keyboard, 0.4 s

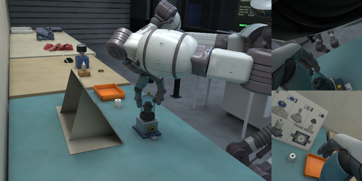R 37 262 1209, 0 100 0, -99 0 -15, 119, tips 21 -14 152, 30 130 154, 6 130 155. L 63 359 875, -1 100 2, -84 0 -54, 60, tips 21 -18 153, 34 -98 155, 8 -98 155. Camera 1293, 1 34 94, 100 -4 0

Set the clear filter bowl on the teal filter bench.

L> a1 w1 e43 x10 thumb -1 -6 0 index 0 5 0 middle 1 6 0
